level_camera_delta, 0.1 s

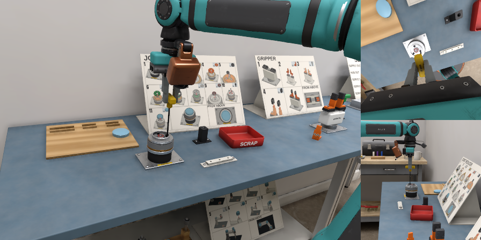R -11 212 687, 0 100 0, 94 0 34, 17. Camera 1258, 3 37 93, 100 -8 0

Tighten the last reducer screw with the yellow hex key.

R498501499500566500492
